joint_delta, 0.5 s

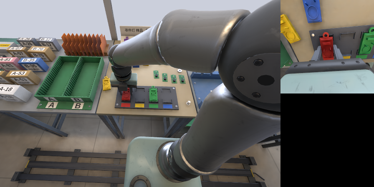R joints -1 4 41 125 -3 52 43, 317 238 29, 0 0 -100, 1 -100 0, 39. Torso joints 315. Camera 2 153 513, 54 3 -84, 5 -100 0

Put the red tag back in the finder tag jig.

R496511499508488483512496
